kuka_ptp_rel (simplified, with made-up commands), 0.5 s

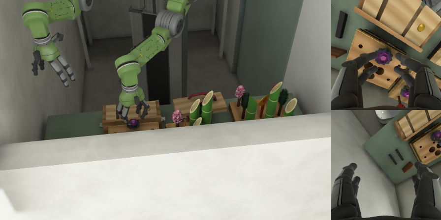R joints -5 6 73 35 118 150 41, 564 -154 304, 0 0 -100, 14 99 0, 126, tips 18 -74 147, 18 74 147, -18 74 147, -18 -74 147. L joints -9 -9 55 50 40 -118 13, 507 131 121, 0 0 -100, -82 58 0, 40, tips 19 28 146, 18 -27 146, -18 -27 146, -18 28 146. Torso joints 806. Base. Camera 1433 644 1188, -66 -27 -70, -35 94 -3

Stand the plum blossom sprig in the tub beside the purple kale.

R: PTP_REL {A1 0.05, A2 -0.01, A3 -0.27, A4 -0.14, A5 0.80, A6 -0.94, A7 0.74}
L: PTP_REL {A1 11.59, A2 -17.81, A3 4.87, A4 19.34, A5 6.71, A6 -10.58, A7 -17.18}
L: GRIP(40.3)
L: SET_thumb({thumb_x 0.0, thumb_y 3.7, thumb_z 1.5})
L: SET_index({index_x 0.0, index_y -6.4, index_z 2.1})
L: SET_middle({middle_x 0.0, middle_y -6.4, middle_z 2.1})
L: SET_ring({ring_x 0.0, ring_y 6.3, ring_z 2.0})
SET_torso({t1 2.7})
